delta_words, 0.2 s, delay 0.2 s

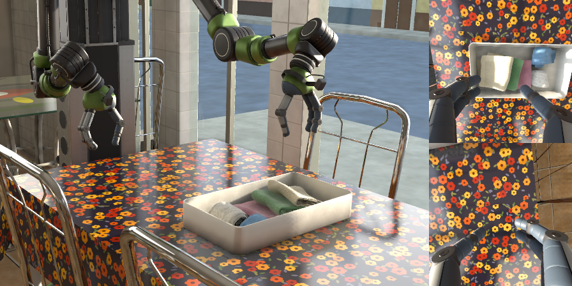R -291 445 1631, 10 98 -14, -82 0 -57, 48, tips 0 -33 145, 12 32 146, -12 32 147. L 219 376 1538, 6 99 -8, -83 0 -56, 67, tips 0 42 145, 12 -41 146, -12 -42 147. Base. Camera 1391, 0 26 97, 100 -2 0

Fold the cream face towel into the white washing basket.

R up 44 close 1t500500500i500500500 L up 44 open 1t500500500i500500500m500500500 B500500500
